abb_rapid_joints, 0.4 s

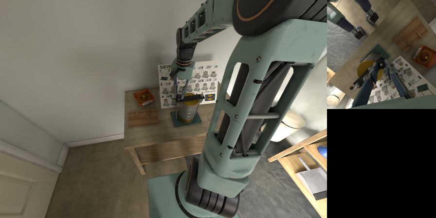R joints 28 16 25 108 -8 58 30, 463 -47 233, 0 0 -100, 49 87 0, 25. Torso joints 340. Base. Head -10 50. Camera -4 121 692, 63 -11 -77, -17 -98 0
MoveAbsJ [27.8,15.7,25.1,108.4,-7.8,57.5,29.9], vmax, fine, tool0;
g_MoveTo 25.0;
Set_torso [339.8];
Set_base [0.0,0.0,0.0];
Set_head [-10.0,50.0];

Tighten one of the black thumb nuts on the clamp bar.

MoveAbsJ [22.4,15.0,18.7,108.6,-5.6,57.4,80.3], vmax, fine, tool0;
g_MoveTo 16.2;
Set_base [-0.1,0.0,0.0];
